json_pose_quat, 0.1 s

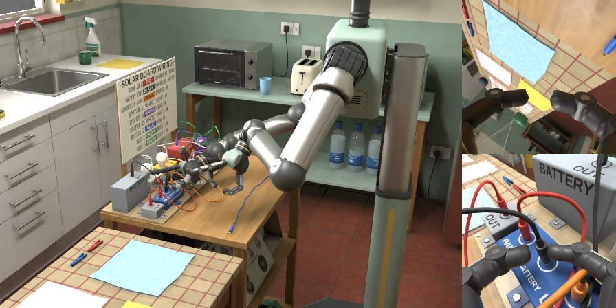R 674 146 71, 58 74 -35, 77 -63 -6, 14, tips 0 -17 128, 23 100 131, 0 15 130, -23 99 132. L 440 262 142, 38 55 -75, -86 -8 -50, 20, tips 0 20 129, 23 -102 129, 0 -18 130, -23 -101 130. Base. Camera -57 1860 947, 25 -89 -37, -96 -28 1
{"right": {"position": [0.674, 0.146, 0.071], "rotation": [0.265, -0.750, -0.337, -0.504], "gripper": 0.014, "thumb": [0.000, -0.017, 0.128], "index": [0.023, 0.100, 0.131], "middle": [0.000, 0.015, 0.130], "ring": [-0.023, 0.099, 0.132]}, "left": {"position": [0.440, 0.262, 0.142], "rotation": [0.354, -0.736, 0.577, 0.021], "gripper": 0.020, "thumb": [0.000, 0.020, 0.129], "index": [0.023, -0.102, 0.129], "middle": [0.000, -0.018, 0.130], "ring": [-0.023, -0.101, 0.130]}, "base": [0.000, 0.000, 0.000]}

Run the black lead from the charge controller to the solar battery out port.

{"right": {"position": [0.683, 0.144, 0.078], "rotation": [0.259, -0.742, -0.350, -0.510], "index": [0.023, 0.107, 0.125], "ring": [-0.023, 0.116, 0.114]}, "left": {"position": [0.441, 0.262, 0.141], "thumb": [0.000, 0.020, 0.128], "index": [0.023, -0.103, 0.130], "middle": [0.000, -0.018, 0.131], "ring": [-0.023, -0.103, 0.129]}, "base": [0.000, 0.000, 0.001]}
